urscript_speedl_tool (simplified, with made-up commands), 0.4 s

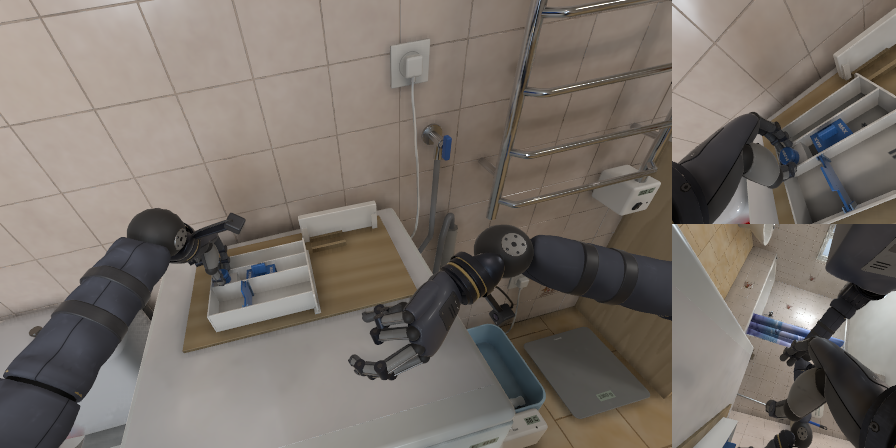R -8 419 255, -92 37 15, -21 -12 -97, 64, tips 15 7 124, 24 87 125, 7 86 125, -10 40 66, -22 39 59. L -289 475 456, 2 100 -1, 21 -1 -98, 22, tips 15 -28 124, 24 -64 126, 6 -66 126, -10 -42 56, -22 -42 51. Base. Camera 548, -8 63 77, 99 12 0

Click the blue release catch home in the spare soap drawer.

right: speedl(in_tool([0.000, 0.000, 0.000, 0.00, 0.00, 0.00]), a=5)
right: rq_move(84)
right: set_thumb([0.000, 0.000, 0.000])
right: set_index([0.000, 0.000, 0.000])
right: set_middle([0.000, 0.000, 0.000])
right: set_ring([0.000, 0.000, 0.000])
right: set_little([0.000, 0.000, 0.000])
left: speedl(in_tool([0.001, -0.015, -0.038, 0.00, 0.00, 0.00]), a=5)
left: rq_move(166)
left: set_thumb([0.000, 0.013, 0.001])
left: set_index([0.000, -0.016, 0.000])
left: set_middle([0.000, -0.015, 0.001])
left: set_ring([0.000, 0.005, 0.007])
left: set_little([0.000, 0.005, 0.005])
set_base([0.000, 0.000, 0.000])
